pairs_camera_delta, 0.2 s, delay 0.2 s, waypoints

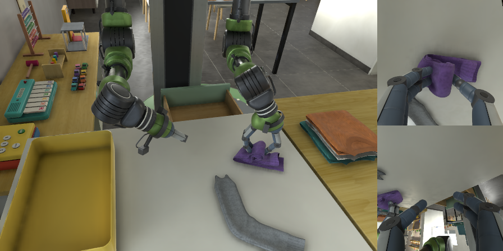R -50 26 790, 28 24 93, -88 -33 35, 51, tips 0 -34 146, 12 33 147, -12 33 147. L 220 73 843, -7 76 65, 94 26 -20, 31, tips 0 25 146, 12 -23 146, -12 -23 147. Base. Camera 1416, 4 -77 -64

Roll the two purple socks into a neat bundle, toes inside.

R: position x=+0 y=+0 z=+0 grip=-1 thumb thumb_x=+0 thumb_y=+0 thumb_z=+0 index index_x=+0 index_y=-1 index_z=+0 middle middle_x=+0 middle_y=+0 middle_z=+0 | L: position x=-18 y=-26 z=-12 rotation rx=-1.2 ry=+2.0 rz=-2.4 grip=+13 thumb thumb_x=+0 thumb_y=+5 thumb_z=-1 index index_x=+0 index_y=-6 index_z=+0 middle middle_x=+0 middle_y=-6 middle_z=+0 | base forward=+0 left=+0 turn_left=+0.0
